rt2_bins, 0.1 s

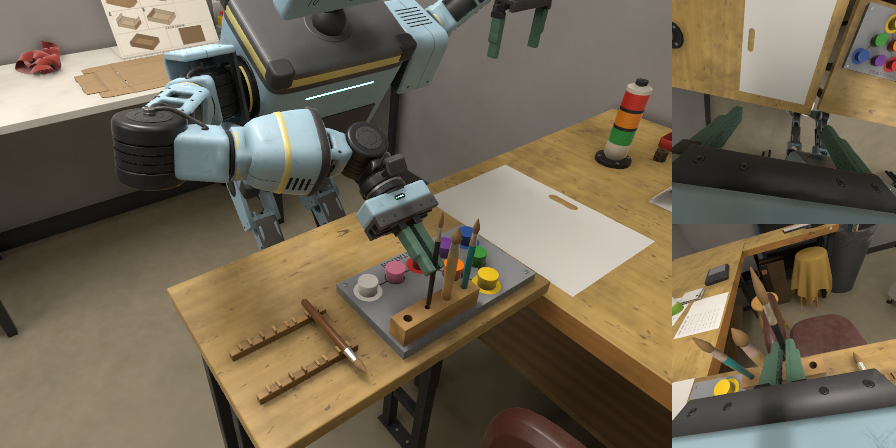R 621 -148 139, 86 -1 -50, 0 -100 1, 7. L 367 285 316, 0 0 -100, 0 -100 0, 110. Base. Camera 990 -563 610, -67 45 -59, 56 83 0

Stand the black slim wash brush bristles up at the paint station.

0 128 128 127 128 128 128 255 128 128 128 128 128 128 0 128 128 128
